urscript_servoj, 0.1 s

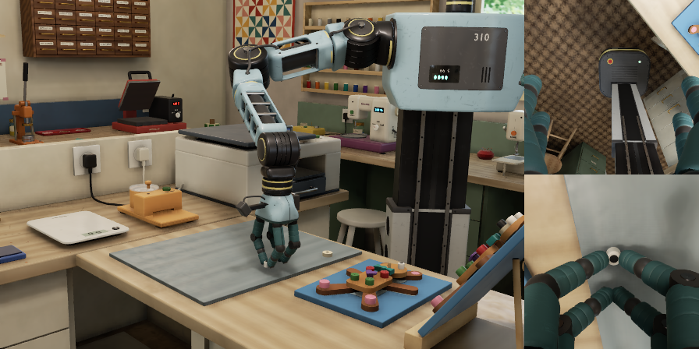R joints 47 74 -75 94 -104 64 -17, 413 -420 39, 0 0 -100, -79 -62 0, 7, tips 18 -10 131, 19 13 131, -19 7 130, -19 -5 130. L joints 110 39 -83 110 -69 103 -16, 396 111 400, 0 0 -100, 0 -100 0, 112, tips 19 66 131, 19 -66 131, -19 -66 131, -19 66 131. Torso joints 854. Base. Camera 1587 -415 455, -98 -3 -21, -3 100 2
servoj([0.8235, 1.2962, -1.3174, 1.6388, -1.8114, 1.1184, -0.2915]) # right
rq_move(240) # right
set_thumb([0.018, -0.010, 0.131]) # right
set_index([0.019, 0.013, 0.131]) # right
set_middle([-0.019, 0.007, 0.130]) # right
set_ring([-0.019, -0.005, 0.130]) # right
servoj([1.9132, 0.6858, -1.4444, 1.9131, -1.1981, 1.7953, -0.2824]) # left
rq_move(0) # left
set_thumb([0.019, 0.066, 0.131]) # left
set_index([0.019, -0.066, 0.131]) # left
set_middle([-0.019, -0.066, 0.131]) # left
set_ring([-0.019, 0.066, 0.131]) # left
set_torso([0.854])
set_base([0.000, 0.000, 0.0000])

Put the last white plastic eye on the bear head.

servoj([0.8843, 1.3263, -1.2936, 1.8099, -1.8227, 1.2340, -0.3252]) # right
rq_move(255) # right
set_thumb([0.018, -0.003, 0.128]) # right
set_index([0.019, 0.001, 0.126]) # right
set_middle([-0.019, -0.003, 0.126]) # right
set_ring([-0.019, 0.004, 0.126]) # right
servoj([1.9134, 0.6870, -1.4440, 1.9136, -1.1978, 1.7956, -0.2829]) # left
set_base([0.000, 0.000, 0.0001])
